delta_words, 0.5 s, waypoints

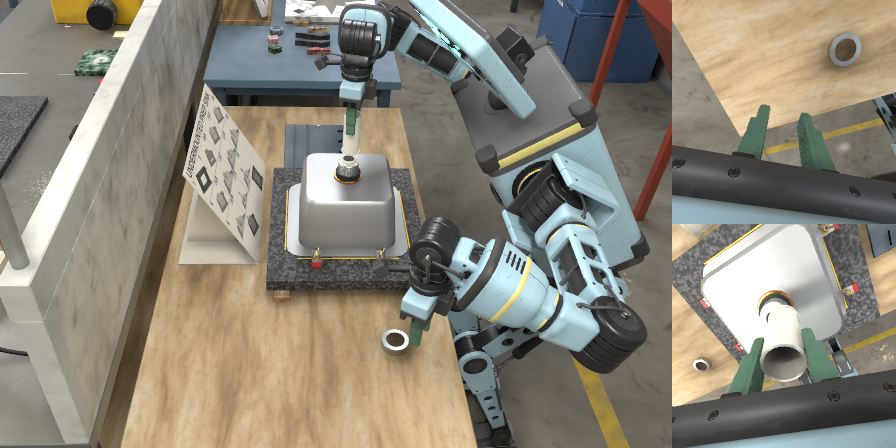R 64 760 1288, -1 100 1, 23 0 97, 38. L 181 886 780, 0 100 0, 50 0 87, 31. Base. Camera 1076, 2 63 77, 100 -3 0

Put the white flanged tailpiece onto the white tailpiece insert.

R left 3 down 15 near 14 tipaway 0 close 37 L right 0 B500500500
